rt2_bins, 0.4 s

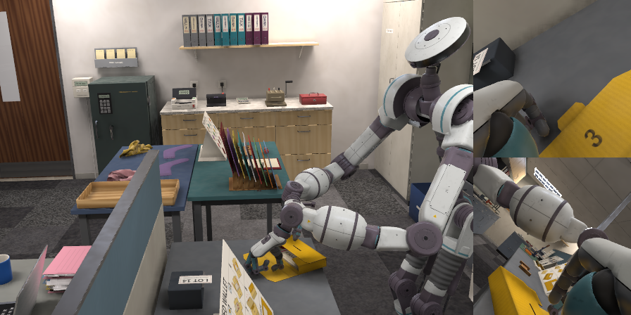R 621 16 872, 31 61 -73, 7 75 66, 17, tips 21 32 153, 23 84 155, 9 54 93. L 791 167 806, -10 0 -100, -100 -1 10, 27, tips 24 -25 134, 25 -91 135, 9 -54 93. Base. Camera 1187 1667 1714, -19 -94 -28, -98 20 -3

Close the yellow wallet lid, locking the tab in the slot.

0 128 128 128 128 128 128 155 128 128 128 128 128 128 128 128 128 128 128 126 128 128 128 196 128 128 128 127 127 128 128 128 128 128 128 128
